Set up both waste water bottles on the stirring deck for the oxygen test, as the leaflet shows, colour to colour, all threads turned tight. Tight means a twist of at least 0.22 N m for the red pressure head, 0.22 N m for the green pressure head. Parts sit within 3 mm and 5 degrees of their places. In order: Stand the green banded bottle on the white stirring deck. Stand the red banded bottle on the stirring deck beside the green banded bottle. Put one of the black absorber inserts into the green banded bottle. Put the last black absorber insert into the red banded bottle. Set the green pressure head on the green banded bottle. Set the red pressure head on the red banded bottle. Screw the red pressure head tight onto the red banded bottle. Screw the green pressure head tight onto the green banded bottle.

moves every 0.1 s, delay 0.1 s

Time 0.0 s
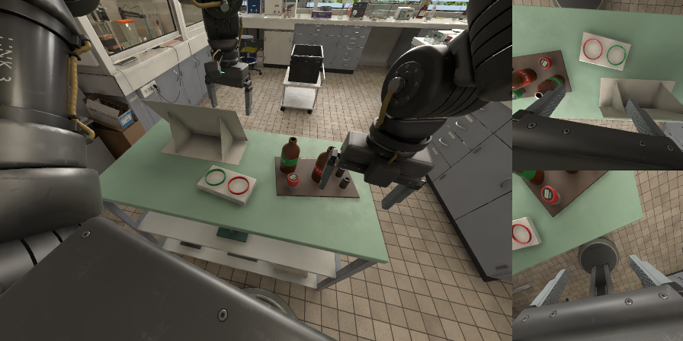C548 R551578302500600500592500461110e589476258 L482573380500600500408500539110e435497338 E523548

hold
L498500503499506500500
L495499508498516501500
L491499514496528503500
L487498520495540505500
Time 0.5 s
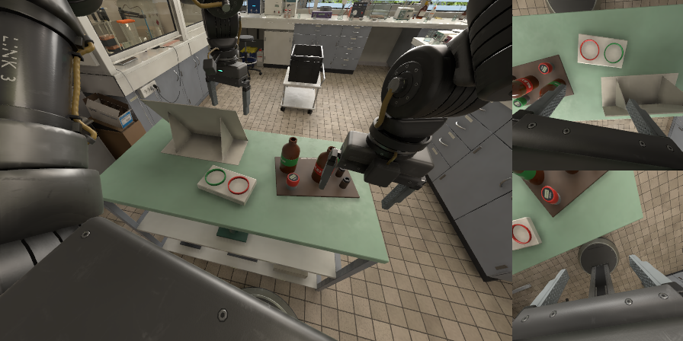C548 R551578302500600500592500461110e589476258 L480573383498600497419500559110e440496338 E523548

L485498523496546506500
L484497525497547506500
L483497525497547507500
L483499525499548508500
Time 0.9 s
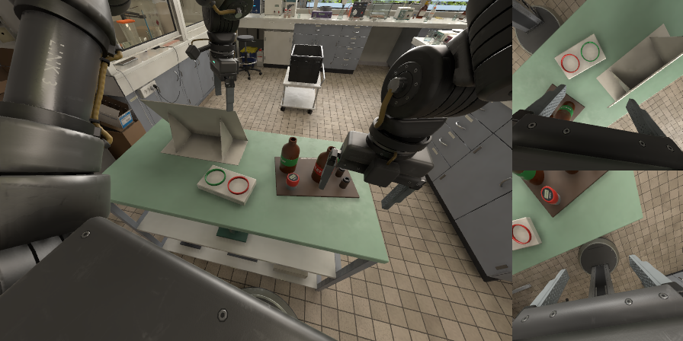C548 R551578302500600500592500461110e588476258 L473572393487599496474500596110e453499339 E523548

L483500526501549508500
L483497528501549508500
L484495529502548508500
L485496529504548508500
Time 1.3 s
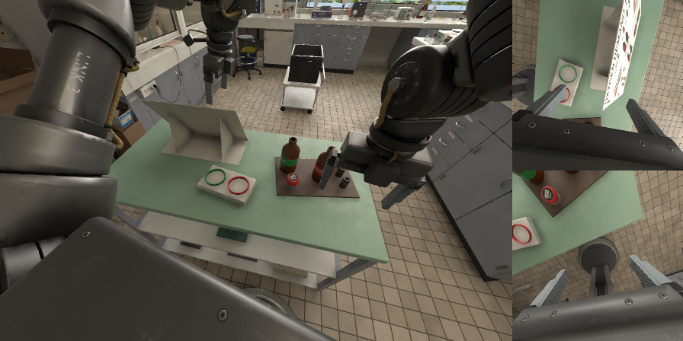C548 R551578302500600500592500461110e589476258 L467571403478597508535500594110e455502341 E523548

L486497529506549507500
L487497529506549505500e459498500
L489497526506543504500e457506504
L492498520505533502500e462510505
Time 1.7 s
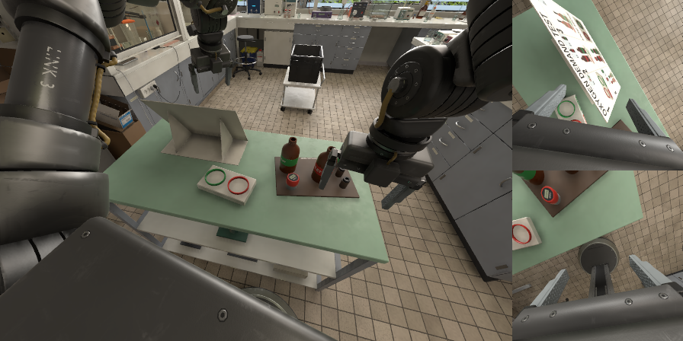C548 R551578302500600500592500461110e589476258 L461570416483594530588500548110e444500341 E523548

L496499513504522501500e473508503
Le487504501
hold
hold
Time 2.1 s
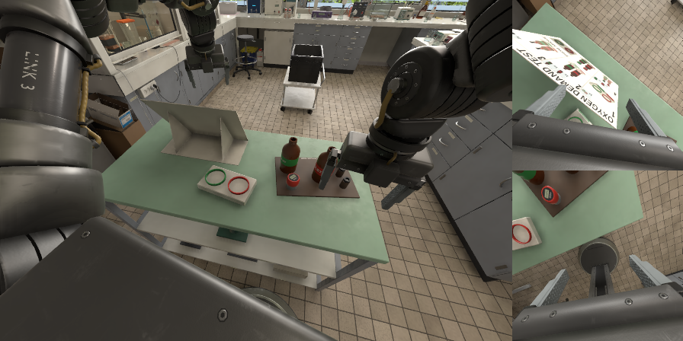C548 R551578302500600500592500461110e589476258 L459570420491592538597500524110e433504342 E523548

L500499500500500500500
hold
hold
B500500503
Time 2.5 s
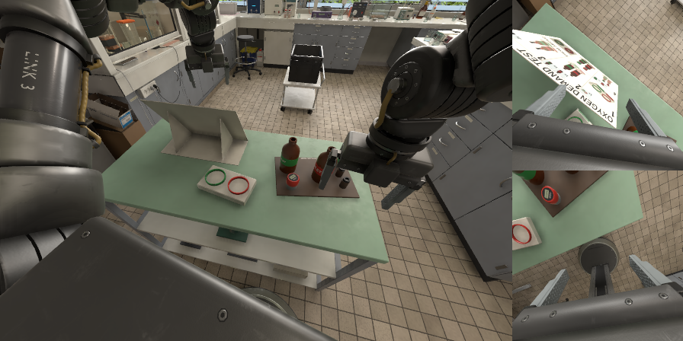C548 R551578302500600500592500461110e589476258 L459569420491592538597500524110e433504342 E523548

B500500511
L500500499 B500500524
L498500499 B500500537
L496501500 B500500548
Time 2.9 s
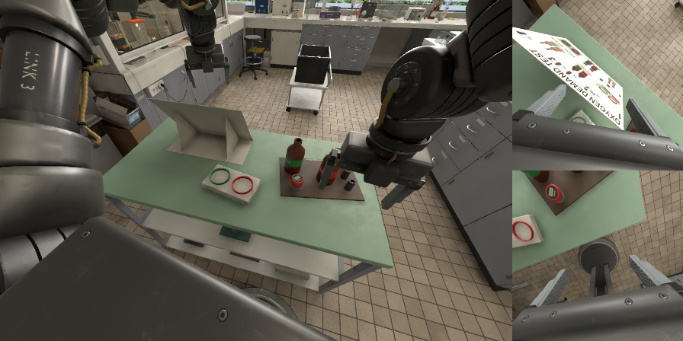C548 R551578302500600500592500461110e588476258 L459569420490592538597500524110e432503342 E523548

B500500556
R498500500 L498500500 B500500564
B500500570
B500500574
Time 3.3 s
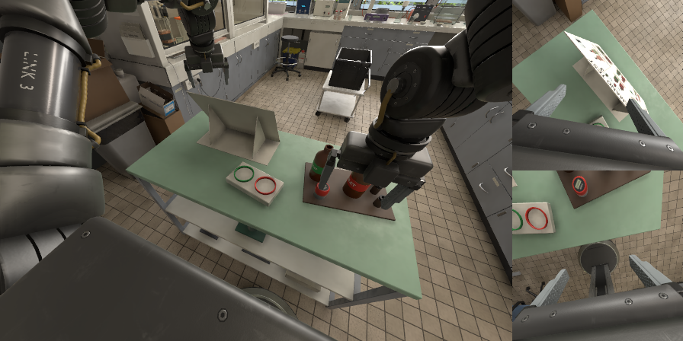C548 R550578302500600500592500461110e588476258 L459569420491592538597500524110e432504342 E523548

L499500499 B500500576
B500500577
B500500574
B500500570
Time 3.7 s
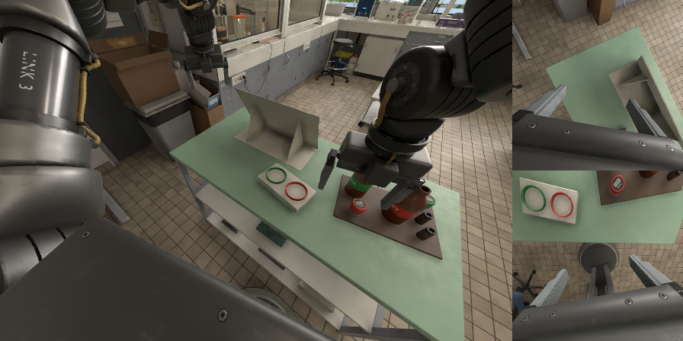C548 R550578302500600500592500461110e590476256 L459570420491592538597500524110e435504344 E523548

B500500563
L502499499 B500500555
B500500546
B500500535
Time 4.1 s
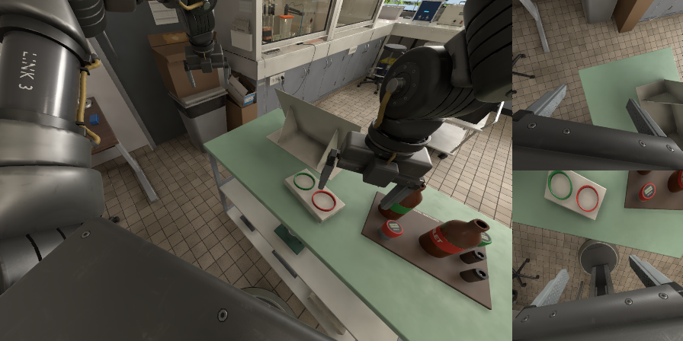C548 R551578302500600500592500461110e589476258 L459570420491592538597500524110e432504342 E523548

L502499500 B500500522
R502500499 B500500510
L504500500
L503500500
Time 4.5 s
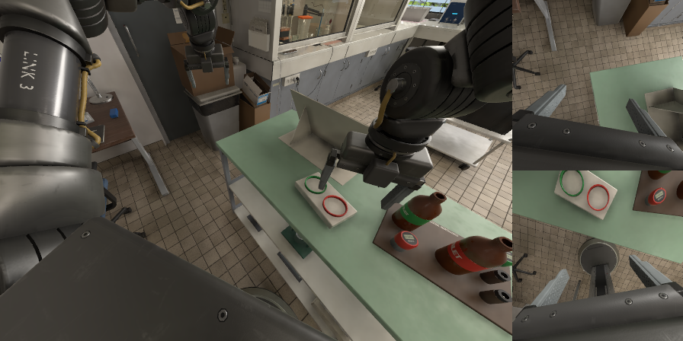C548 R551578302500600500592500461110e589476258 L459570420491592538597500524110e433504342 E523548

hold
hold
hold
hold
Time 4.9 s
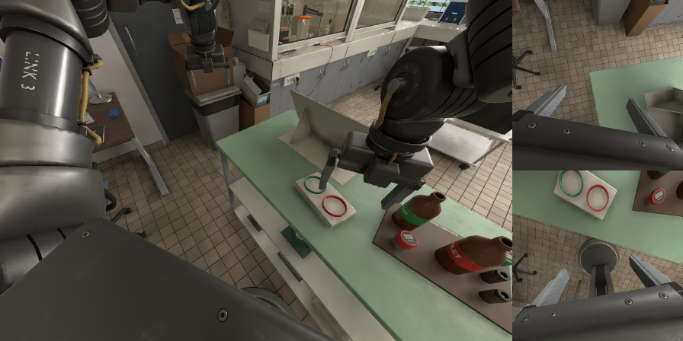C548 R551578302500600500592500461110e589476258 L459570420491592538597500524110e433504342 E523548

hold
hold
E488498
E463494
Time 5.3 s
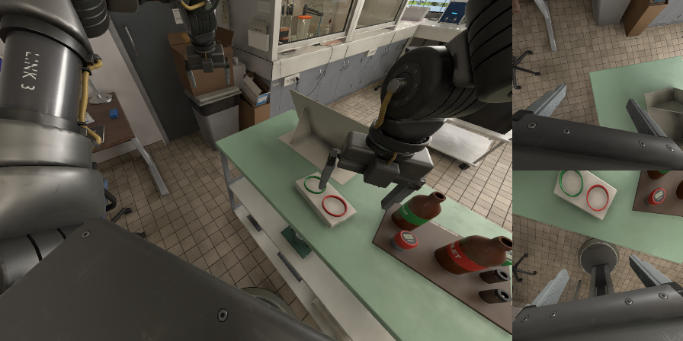C548 R551578302500600500592500461110e589476259 L459569420491592538597500524110e432504342 E523548

E430489
E398484
E374480
E360478
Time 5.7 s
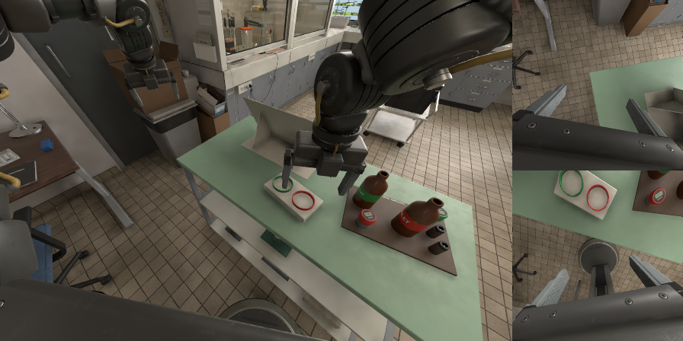C545 R521579315500600500600500499110e573477289 L392570390477592532581500559110e397505308 E501545

E360478
E371480
E395484
E429489
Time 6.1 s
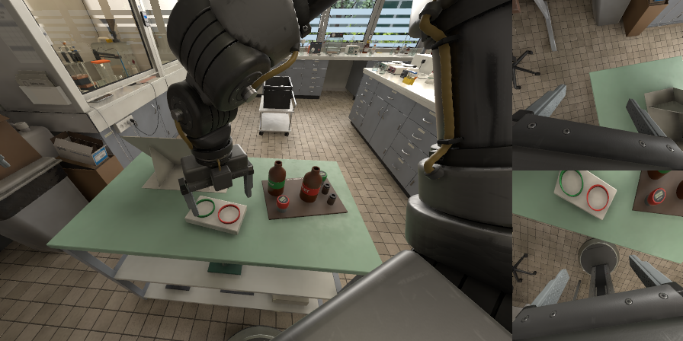C540 R474581312500600500585500553110e532479318 L325572305464592514536500593110e373506239 E468540

hold
hold
hold
hold
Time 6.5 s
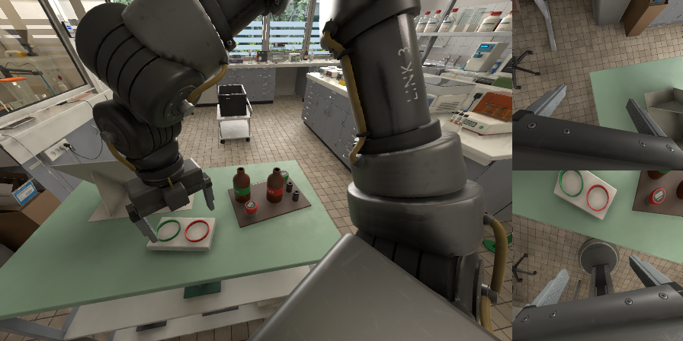C539 R464581308500600500577500563110e520479321 L317572282462592509524500597110e373506222 E461539

hold
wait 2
R501492504500504500460
R503484512500509500460
R507483527500514501460e519503516
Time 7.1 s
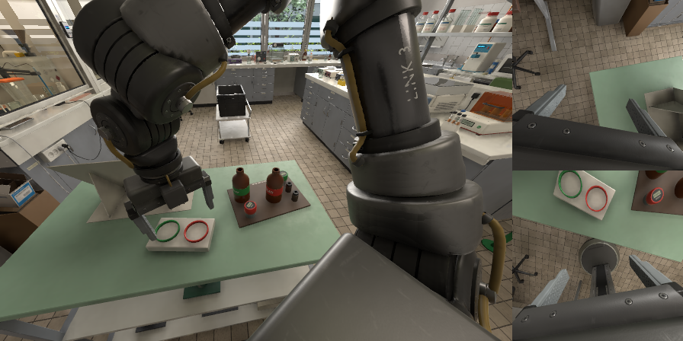C539 R464578310500600500581500559110e523478321 L317572281462592509524500597110e374507222 E461538

R511487541500517500500e521507523
R513495551500518500500e519512527
R513502555500519500460e517516528
R513507555501519500473e514516526
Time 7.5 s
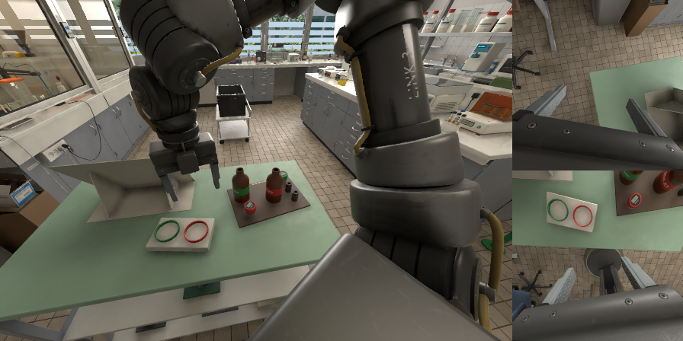C539 R468575326500600499592500539076e529481329 L316572281462592509524500597110e373507221 E461538

R514509554501520499500e512518526
R514511553501519500500e510521527
R513514554501519500500e509522525
R513516554501519500500e506524525
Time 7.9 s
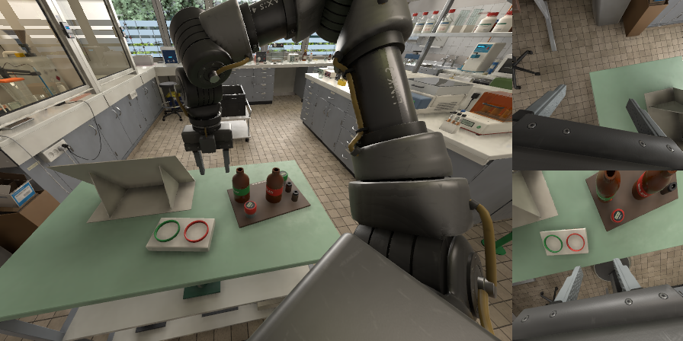C538 R474579350500600500599500512056e535489342 L317572281462592509524500597110e373507222 E461538

R513517553500519500500e505525524
R512519552500519500500
R512522551501519500500e500525520
R512525550501519500500e499529521
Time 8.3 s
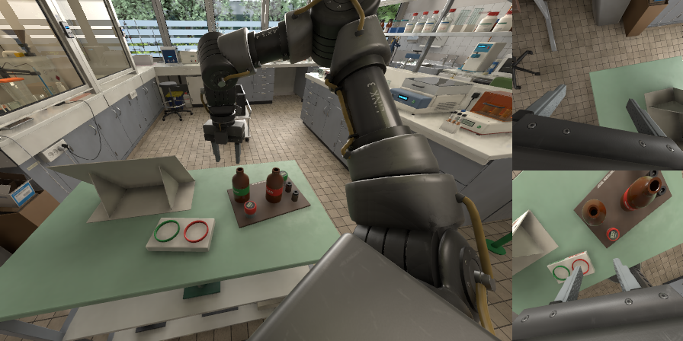C539 R480588374500600499598500480056e538502353 L317572281462592509524500597110e373506221 E461538

R512527548501519500500e497529519
R510529542501519500500
R508530535501519500500
R504527522501516500500
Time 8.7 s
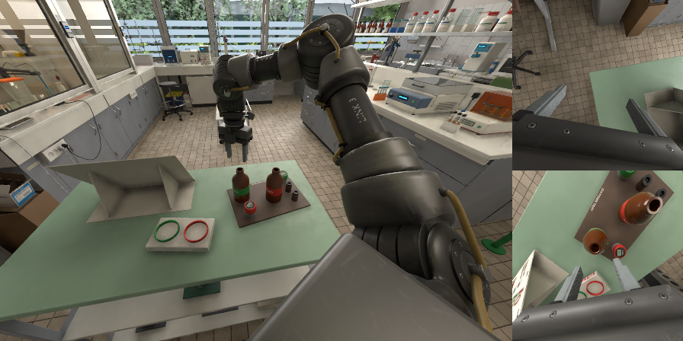C539 R484598391500600499590500456056e537511359 L317572281462592509524500597110e373506221 E461538

R501520510501511500500
R500512503
hold
R500501500
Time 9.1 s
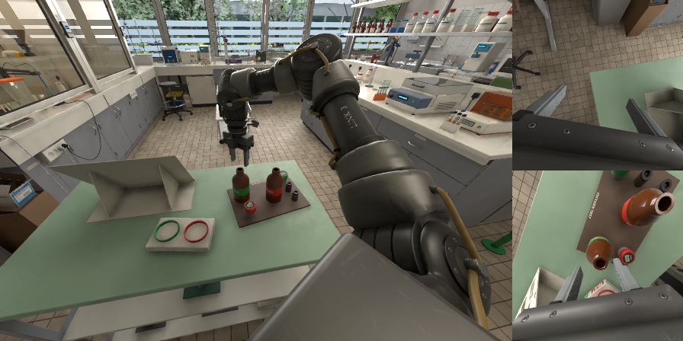C539 R485606395500600500583500445056e536518363 L317572281462592509524500597110e373506221 E461538

hold
hold
R500500500500501500500
hold
R500500499500500500500
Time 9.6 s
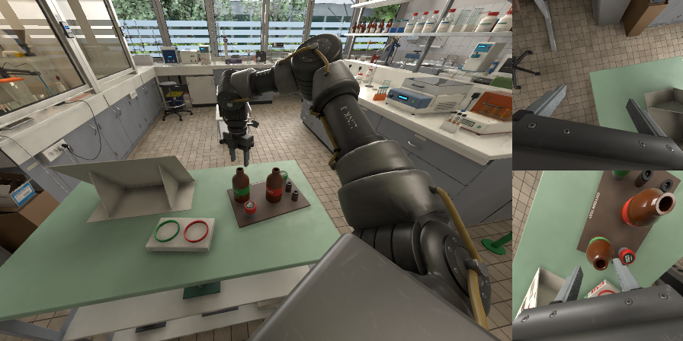C539 R485606395500600500583500444056e536518363 L317572281462592509524500597110e373506221 E461538

hold
R499499495
R499500492
R499506494
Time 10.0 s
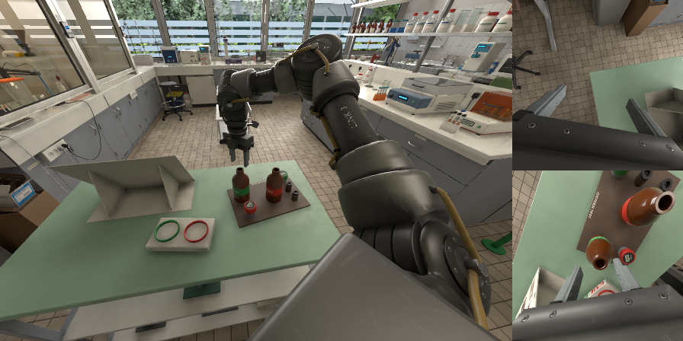C539 R484606394500600500583500444056e536518362 L317572281462592509524500597110e373506221 E461538

R500515497e502514507
R501522500e502520509
R501525501500500500489
R500520501
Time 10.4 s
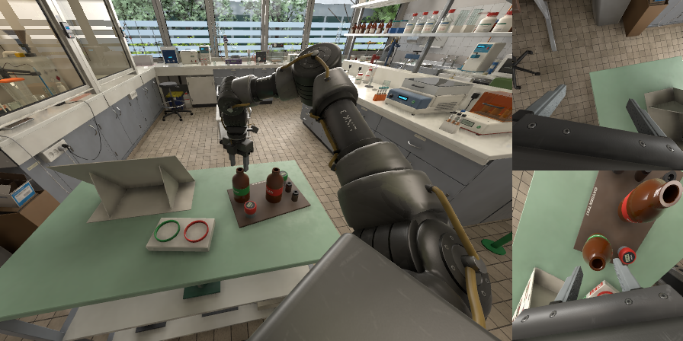C538 R484611393500600500583500444056e537523365 L317572281462592509524500597110e373506222 E461538

R500513500
R500505499
R500501499
hold
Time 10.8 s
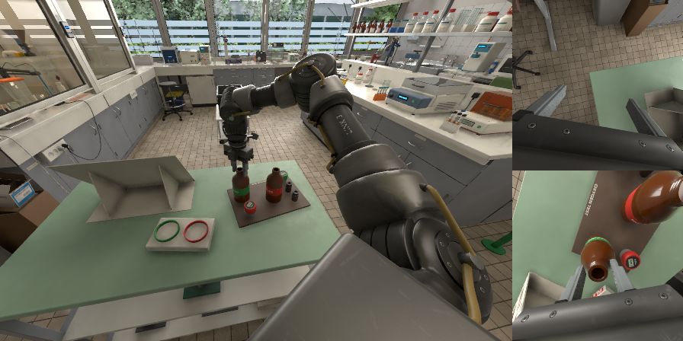C539 R485617393500600500583500444045e537526366 L317572281462592509524500597110e374506222 E461538

R500500500500500500473
hold
hold
hold
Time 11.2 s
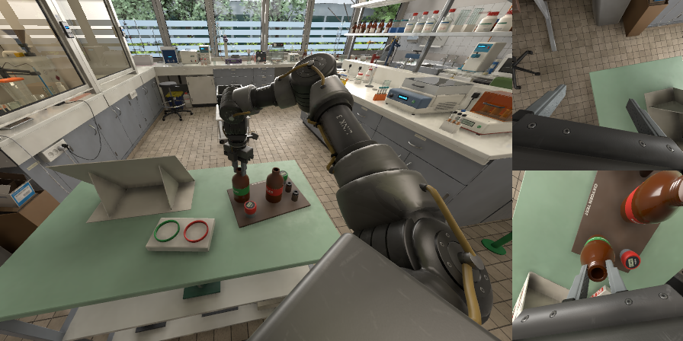C539 R484617393500600500583500444030e536526366 L317572281462592509524500597110e373506221 E461538

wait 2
R500493500
R500486500
R499475500
R500465499
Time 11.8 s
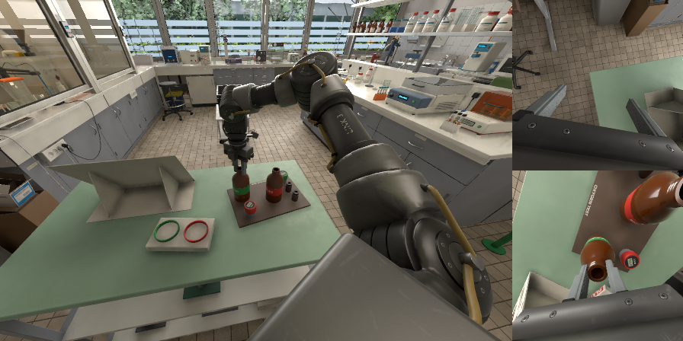C539 R485615393500600499583499444030e537524365 L317572281462592509524500597110e374506221 E461538

R500460499
R499461498
R496467496
R491473493
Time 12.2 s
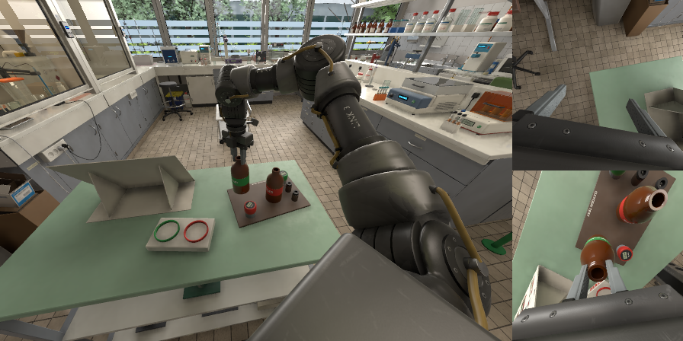C539 R484600393500600500583500444030e536516361 L317572281462592509524500597110e373506221 E461538

R481478486
R472481479
R464484473
R459487470
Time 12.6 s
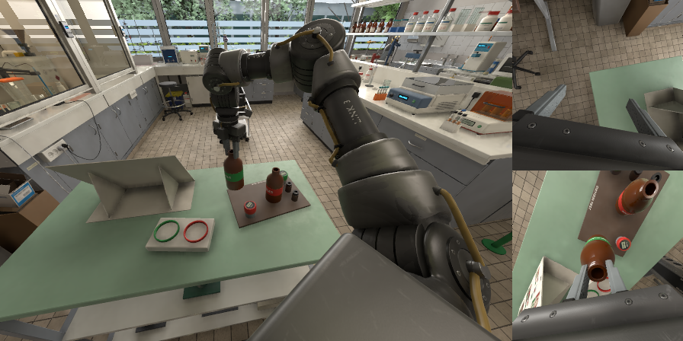C539 R477592387500600500583500444030e531512358 L317572281462592509524500597110e373506221 E461538

R457492468
R457495468e465491482
R458498468e464492480
R458498468e463498481
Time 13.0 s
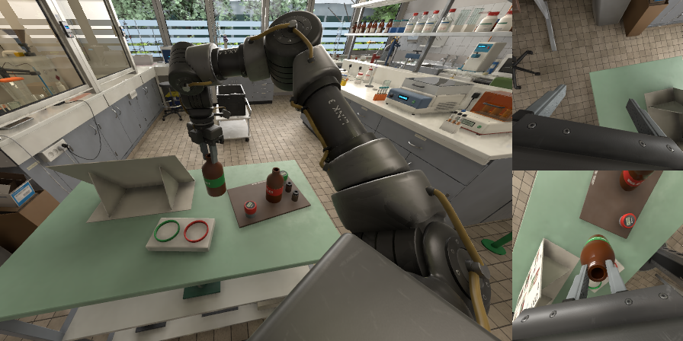C539 R459590375500600500583500444030e518510353 L317572281462592509524500597110e374506221 E461539

R458501468e463504482
R458503469e462506480
R458506469e462508478
R458508469e462510476
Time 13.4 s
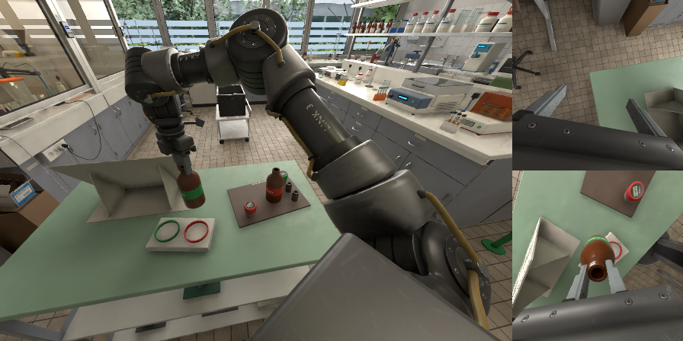C539 R441591362500600500583500444030e502511345 L317572281462592509524500597110e374506221 E461538

R462511471
R466513474
R472515478
R479516484
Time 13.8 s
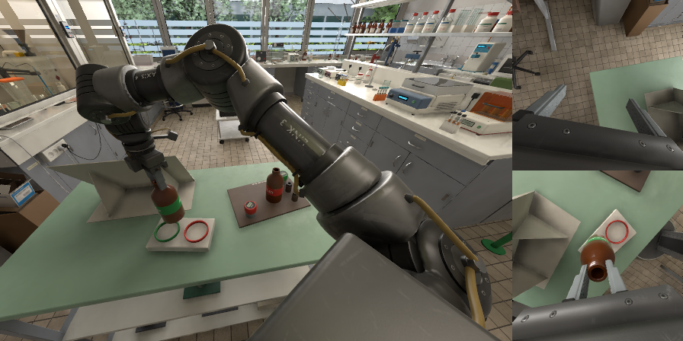C539 R423598348500600500583500444030e483518333 L317572281462592509524500597110e374506221 E461538

R489515491
R496511496
R499505499
R500501499
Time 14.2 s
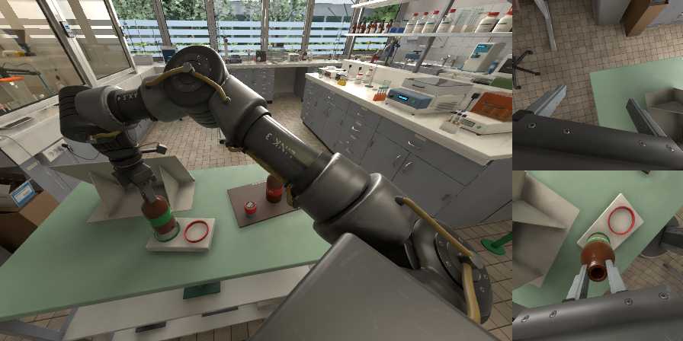C539 R418604345500600500583500444030e480522332 L317573281462592509524500597110e374506221 E461538

hold
hold
hold
hold
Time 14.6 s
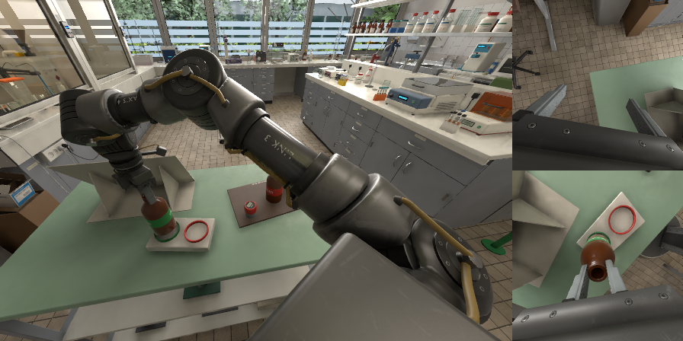C539 R418605345500600500583500444030e479523331 L317572281462592509524500597110e374506221 E461538

hold
hold
R502497499
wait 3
R501501498
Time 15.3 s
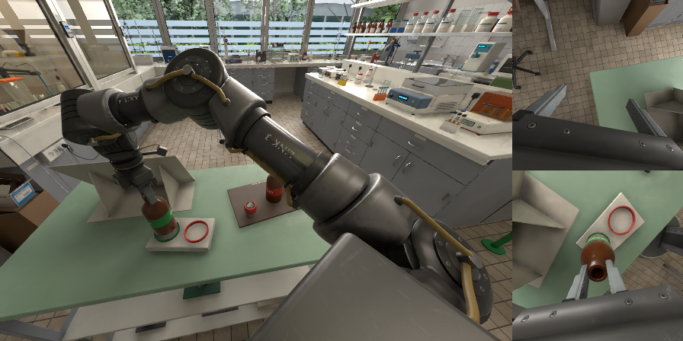C539 R418605345500600500583500444030e480523332 L317572281462592509524500597110e374506221 E461538

R501505498
R502507498
R502507499
R501506499
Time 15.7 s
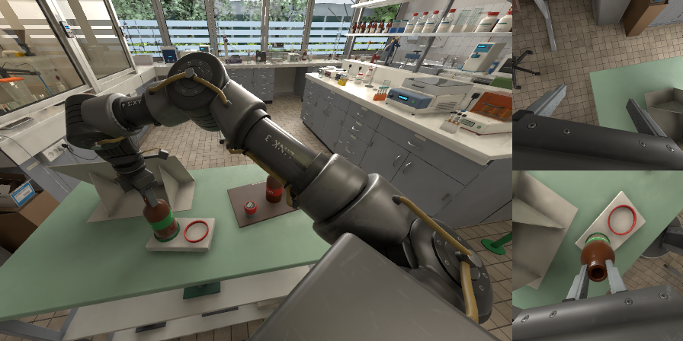C539 R419608344500600500583500444030e480524333 L317572281462592509524500597110e374506221 E461538

R501505500
R501504500
R501503499
hold
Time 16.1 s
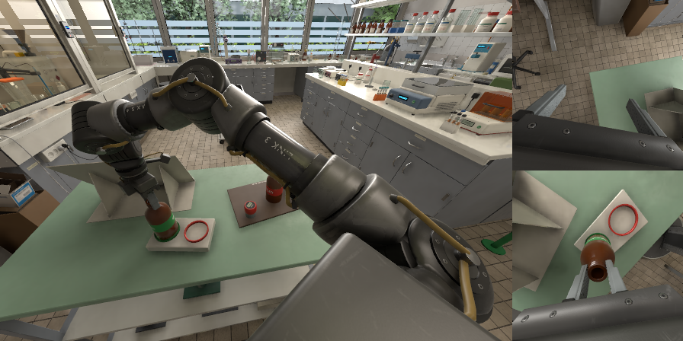C539 R419611344500600500583500444030e480526334 L317572281462592509524500597110e374506221 E461538

hold
hold
R501497500
R501499500500500500521
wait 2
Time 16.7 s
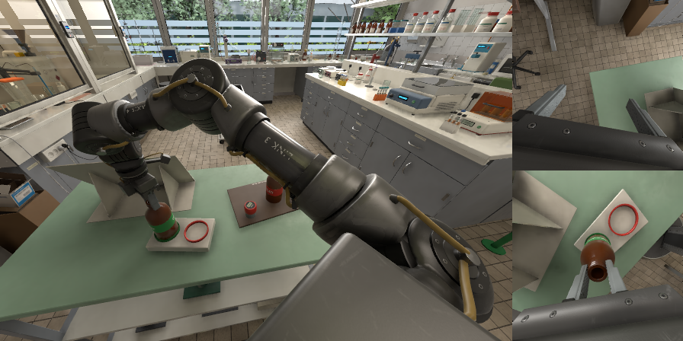C539 R419611344500600500583500444038e480526334 L317572281462592509524500597110e374506221 E461538

hold
hold
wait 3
R500500500
hold
